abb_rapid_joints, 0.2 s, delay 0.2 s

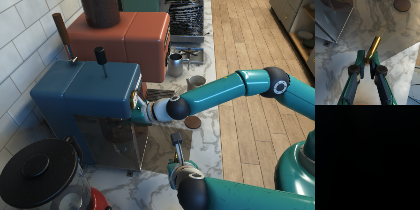R joints -17 56 55 -89 26 77, 828 -82 1104, 93 -5 -37, -6 -100 0, 50. L joints -7 36 77 25 53 -79, 609 42 1066, 22 -66 -72, -95 -32 0, 8. Torso joints 530. Camera 589 367 1639, 14 -69 -71, -99 -15 -4
T_ROB_R: MoveAbsJ [-17.0,55.7,55.2,-89.0,26.1,77.3], vmax, fine, tool0;
T_ROB_R: g_MoveTo 50.1;
T_ROB_L: MoveAbsJ [-7.5,35.5,77.4,25.3,53.3,-79.1], vmax, fine, tool0;
T_ROB_L: g_MoveTo 8.1;
Set_torso [529.7];

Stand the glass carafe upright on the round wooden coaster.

T_ROB_R: MoveAbsJ [-17.3,55.2,55.6,-88.9,26.4,77.1], vmax, fine, tool0;
T_ROB_R: g_MoveTo 38.0;
T_ROB_L: MoveAbsJ [-7.5,35.2,77.8,25.2,53.1,-78.9], vmax, fine, tool0;
T_ROB_L: g_MoveTo 0.1;
